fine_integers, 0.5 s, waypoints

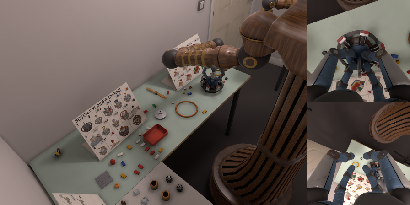R 435 -301 1116, 0 0 -100, 10 100 0, 43, tips 0 -32 179, 32 0 179, 0 31 179, -32 0 179. L 535 -10 896, 0 1 -100, -68 73 1, 29, tips 0 25 179, 32 0 179, 0 -24 179, -33 0 179. Base. Camera -408 981 1965, 64 -32 -70, -52 -85 -9
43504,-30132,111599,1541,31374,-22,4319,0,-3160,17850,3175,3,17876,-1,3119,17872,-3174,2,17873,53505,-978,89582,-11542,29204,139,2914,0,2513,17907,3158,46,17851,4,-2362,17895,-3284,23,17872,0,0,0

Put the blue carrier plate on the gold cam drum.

43511,-30147,111594,1541,31366,-45,4308,0,-3229,17880,3209,3,17890,-1,3154,17886,-3209,2,17887,53507,-979,89615,-11540,29202,136,3345,0,2814,17932,3443,33,17875,28,-2647,17919,-3560,59,17898,6,-1,1
